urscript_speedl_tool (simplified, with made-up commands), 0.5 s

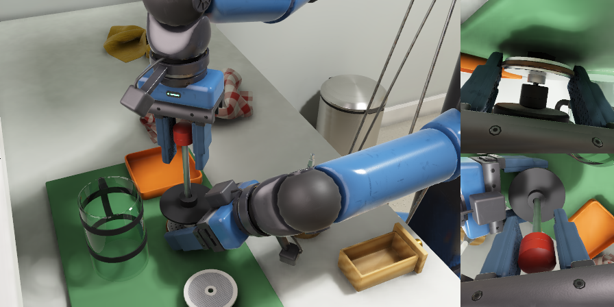R -57 418 534, 0 100 0, -96 0 29, 36. L -54 547 531, -68 61 42, -53 0 -85, 71. Base. Camera 579, 0 62 79, 100 -1 0

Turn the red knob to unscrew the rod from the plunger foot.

right: speedl(in_tool([0.001, 0.001, 0.004, 0.00, 0.00, -0.31]), a=5)
right: rq_move(204)
left: speedl(in_tool([0.000, 0.000, 0.000, 0.00, 0.00, 0.00]), a=5)
left: rq_move(80)
set_base([0.000, 0.000, 0.000])
